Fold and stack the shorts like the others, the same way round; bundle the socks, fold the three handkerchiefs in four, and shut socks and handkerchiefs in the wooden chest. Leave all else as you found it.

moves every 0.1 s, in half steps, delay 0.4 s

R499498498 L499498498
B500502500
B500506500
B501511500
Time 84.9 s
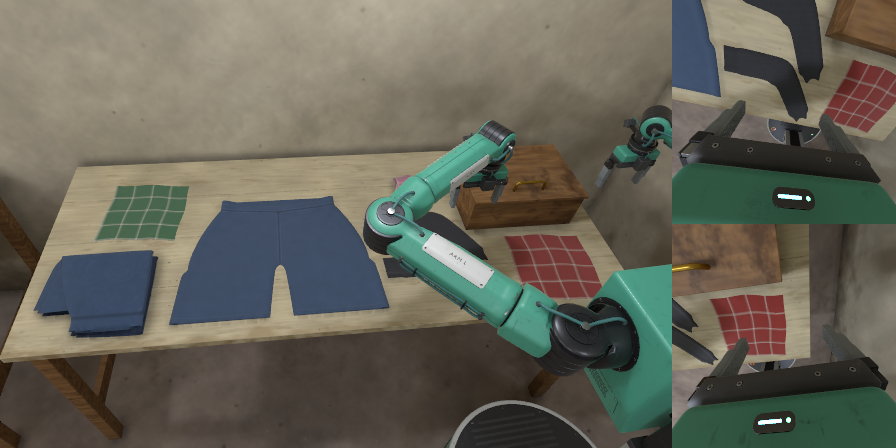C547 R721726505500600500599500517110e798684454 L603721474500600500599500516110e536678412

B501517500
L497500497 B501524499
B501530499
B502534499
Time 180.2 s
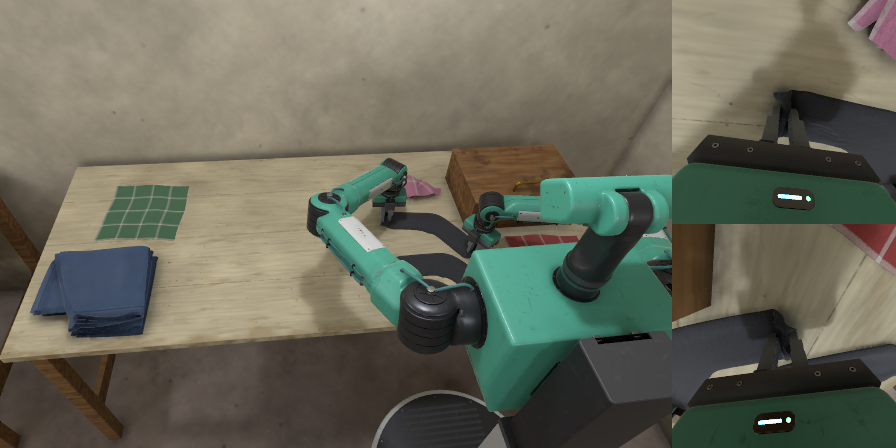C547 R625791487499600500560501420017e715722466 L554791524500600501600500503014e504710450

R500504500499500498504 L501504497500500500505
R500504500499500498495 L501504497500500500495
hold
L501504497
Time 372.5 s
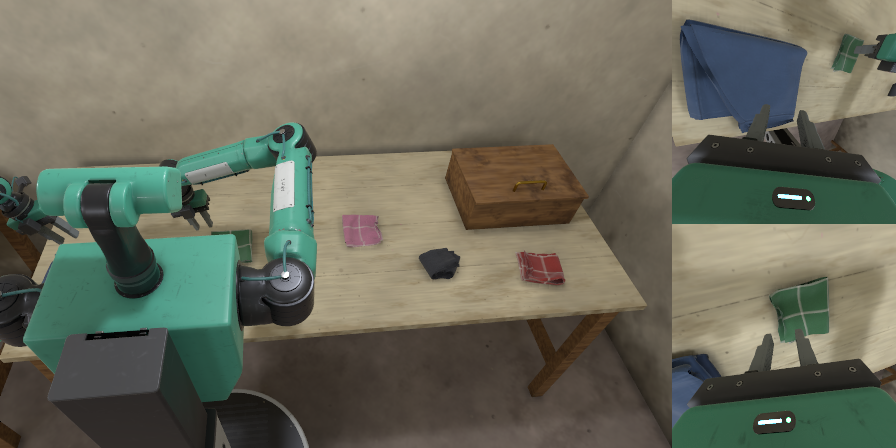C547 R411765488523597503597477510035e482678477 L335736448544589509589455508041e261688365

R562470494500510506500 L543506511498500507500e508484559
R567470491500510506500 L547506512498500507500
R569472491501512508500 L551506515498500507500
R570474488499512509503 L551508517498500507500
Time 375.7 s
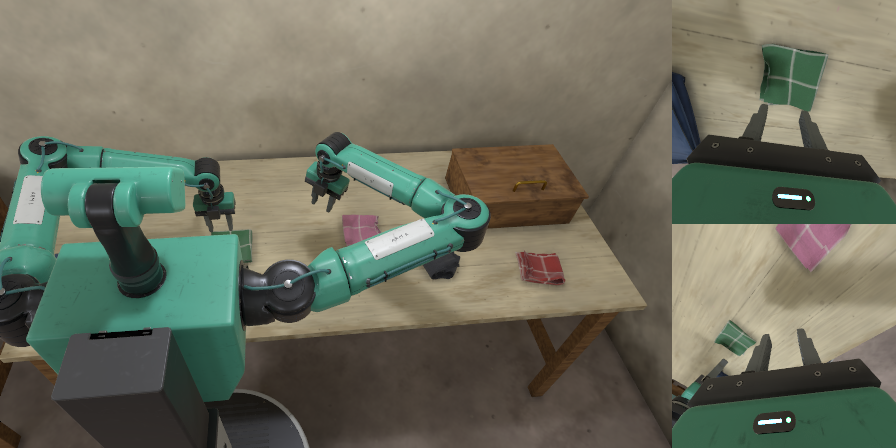C547 R501734483487599508586515451038e577679417 L425763484502600500599498510049e336682461

R513498499 L535516512
R502498499500502500500 L511504502501500502500
hold
hold
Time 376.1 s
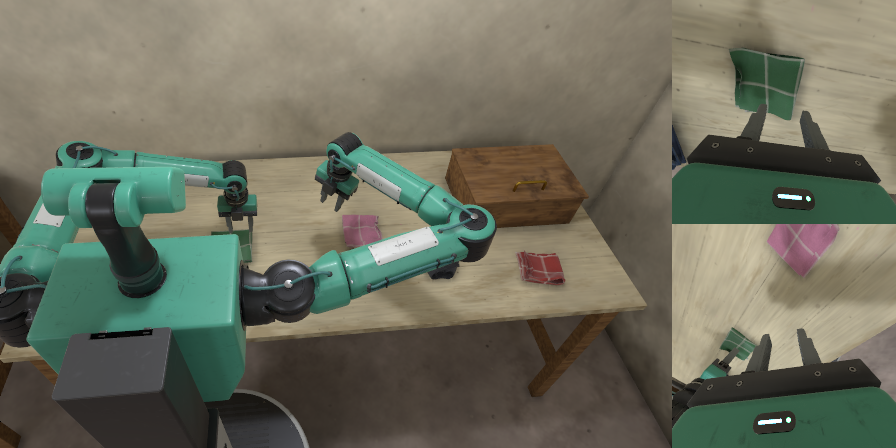C547 R507734483486599510582517445038e579681411 L438770490496600499599504510050e353687464

hold
hold
L497498499
R495498498 L495498498
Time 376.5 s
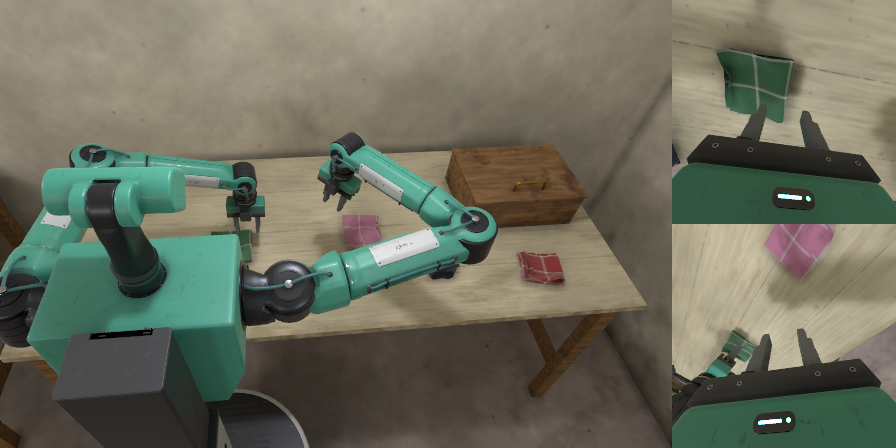C547 R508734483486599510581517443038e580682410 L441771491495600499599505510050e360689465

hold
hold
hold
L496516500500498500500
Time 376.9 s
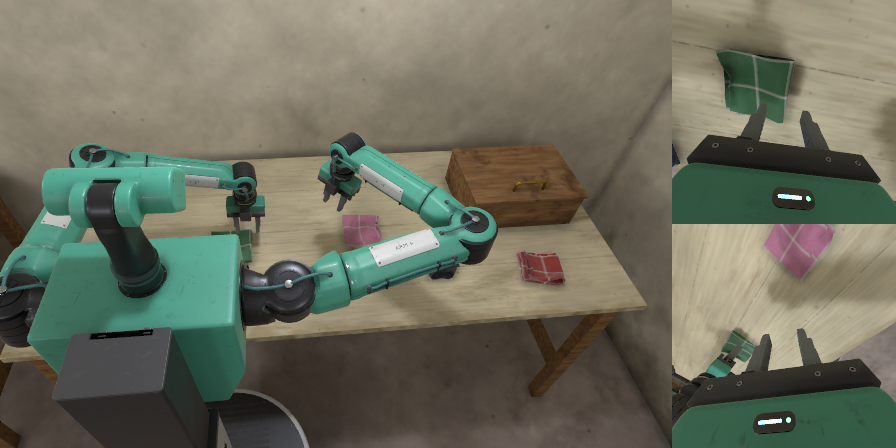C547 R508734483486599510581517443038e580682410 L441771491495600499599505510050e360689465

L491534504
L489542504501498502500
L491540504501496502500
L494534502
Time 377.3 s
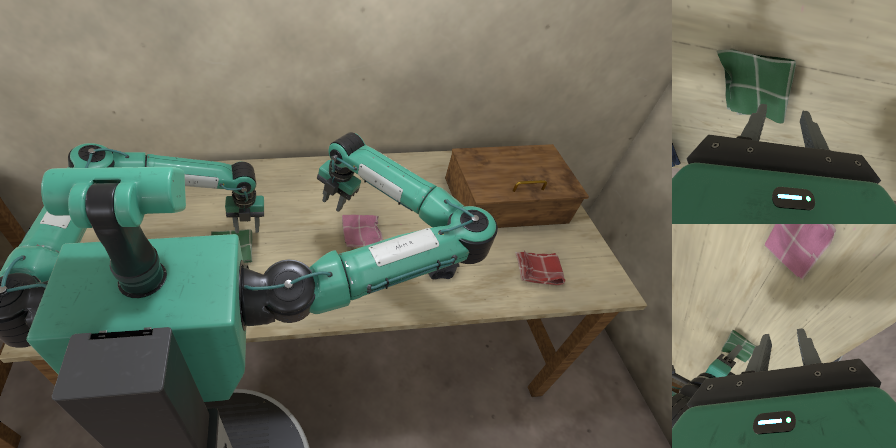C547 R507734483486599510581517443038e579682411 L440772491495600499599505511050e359690465

L496530500500498500500
L497528499
L497526499
L499524496
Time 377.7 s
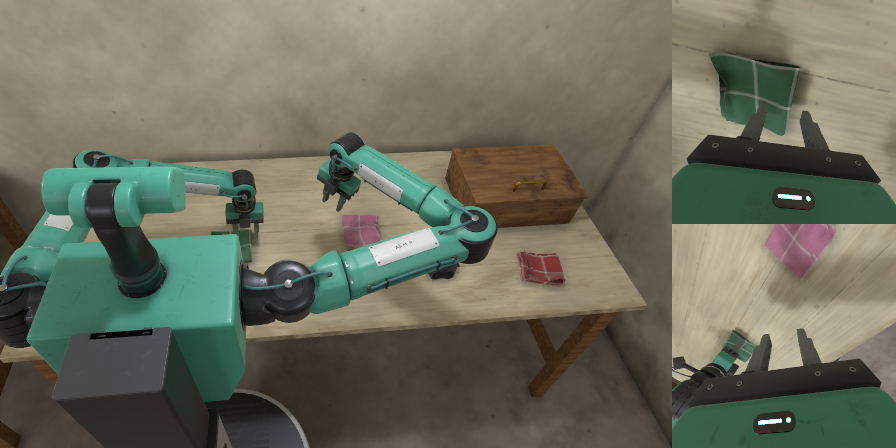C547 R507734484486599510581517443038e579682411 L439780492494600499599506513050e360694465

L499520496
L499518498
L499516498
L499510498
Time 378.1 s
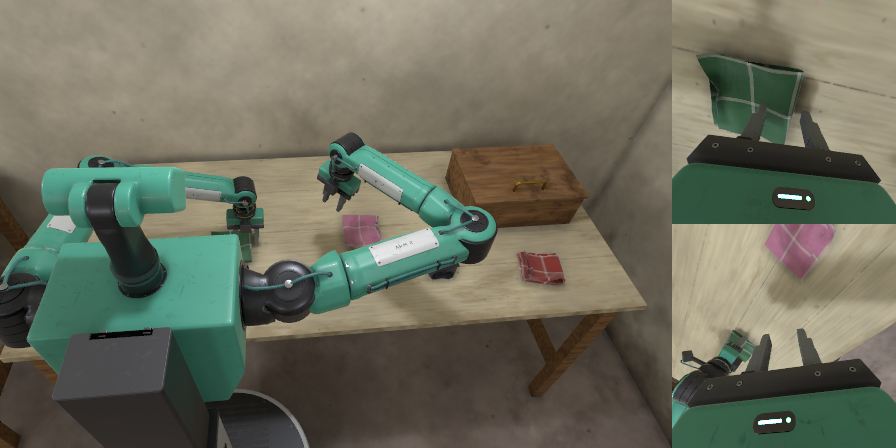C547 R507734483486599510581517443038e579682411 L438787492494600499599507513050e361698464

hold
hold
L495500498500498500492
L490500497501498502485
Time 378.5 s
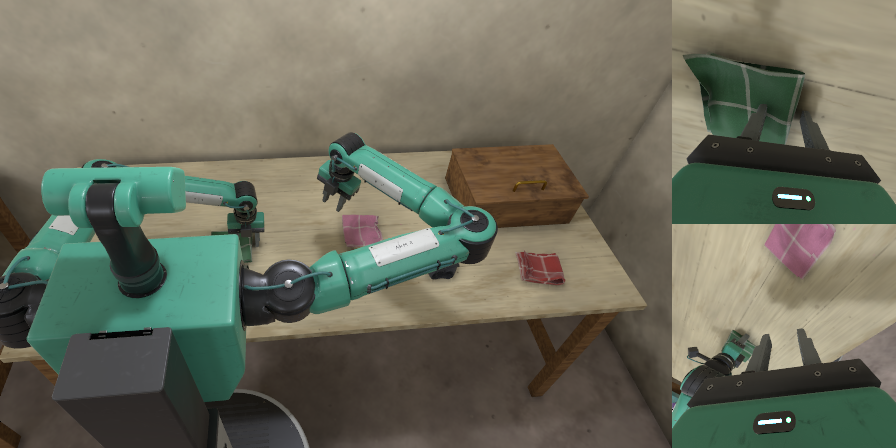C547 R507734483486599510581517443038e579682411 L438791492494600499599507513050e362700464

L489500498501500502500
L489500498500500500493
L486500497
L488500496500500500492
